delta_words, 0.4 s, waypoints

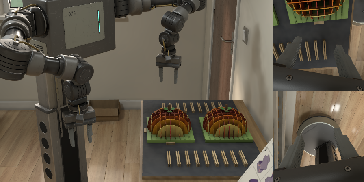R -213 702 1213, 0 100 0, -91 0 -42, 54. L 142 657 1695, 0 100 0, -94 0 34, 60. Base. Camera 888, -1 39 92, 100 2 0

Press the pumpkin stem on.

done
